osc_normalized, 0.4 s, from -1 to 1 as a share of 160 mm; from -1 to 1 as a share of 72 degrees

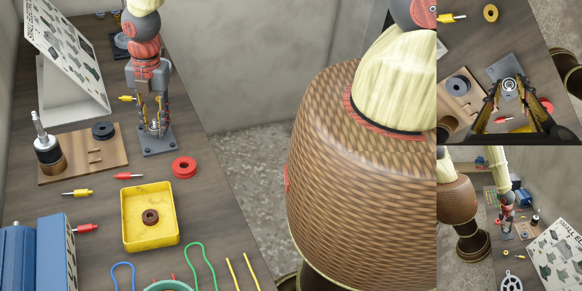R 510 -228 49, 1 0 -100, -99 13 -1, 34. Camera 309 561 699, 4 -74 -67, -100 -4 -1

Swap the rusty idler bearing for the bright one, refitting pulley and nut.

[-0.004, -0.002, 0.000, -0.004, 0.002, 0.601, 0.65]
